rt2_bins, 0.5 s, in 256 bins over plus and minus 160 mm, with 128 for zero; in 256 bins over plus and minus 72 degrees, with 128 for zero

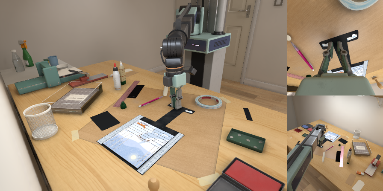R 648 403 17, 1 10 -99, 13 99 10, 12. Camera 1151 822 382, -56 -70 -44, -76 64 -5

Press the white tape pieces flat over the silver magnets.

0 133 131 145 128 128 128 223
